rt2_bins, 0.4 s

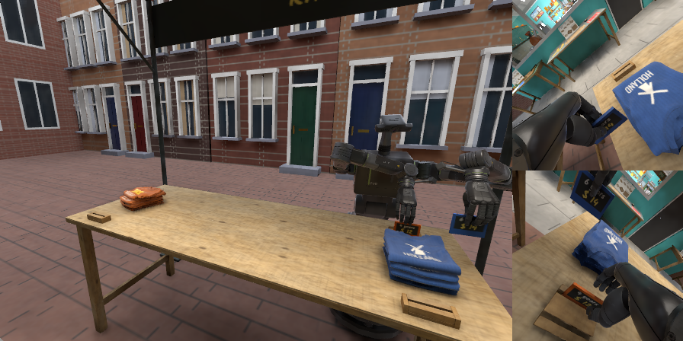R 437 69 98, 0 0 -100, 100 -9 0, 37, tips 15 21 124, 21 73 125, 4 73 125, -13 74 122, -28 76 110. L 635 197 197, 0 0 -100, -100 8 0, 0, tips 16 -38 125, 23 -53 127, 4 -53 125, -12 -51 121, -26 -49 109. Base. Camera 1583 -240 545, -92 -33 -22, -34 94 0

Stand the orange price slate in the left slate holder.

0 127 127 108 128 128 129 155 128 128 128 128 128 128 128 128 128 128 128 128 128 128 128 128 128 128 128 128 128 255 128 128 128 128 128 128 128 128 128 128 128 128 128 128 128 128 128 128
